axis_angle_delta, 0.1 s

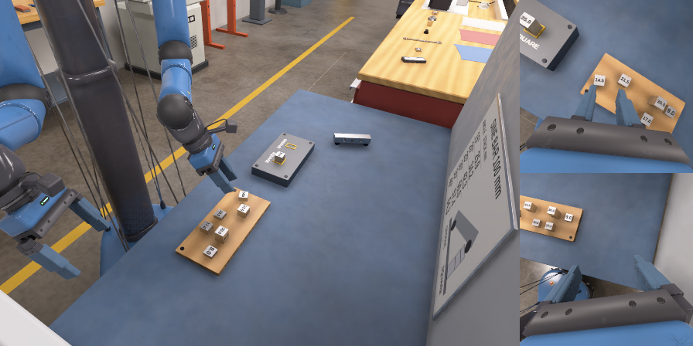R 504 -322 150, 44 27 -86, 59 -80 5, 94. L 510 22 81, 42 29 -86, 57 -82 0, 36. Base. Camera 937 -380 614, -48 59 -65, 75 66 4

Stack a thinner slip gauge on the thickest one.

right position: 0.0 0.0 0.0
left position: 1.2 2.4 -1.3; rotation: 0.06 -0.01 1.00 1.0
base: 0.0 0.0 0.0
